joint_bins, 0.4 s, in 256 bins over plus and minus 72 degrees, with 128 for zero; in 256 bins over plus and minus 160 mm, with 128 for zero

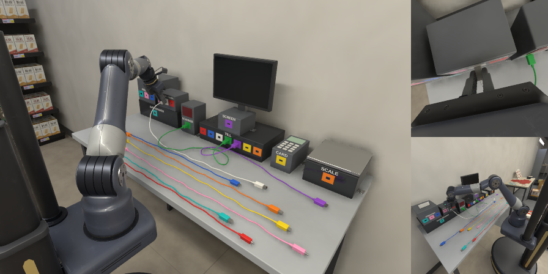R joints -42 50 45 -20 65 48, 605 400 143, 47 1 -88, 0 -100 -1, 15. Torso joints 437. Base. Camera -187 -618 551, 67 60 -44, 67 -74 0

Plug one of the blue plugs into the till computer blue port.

128 129 127 128 128 128 60 128 127 128 128
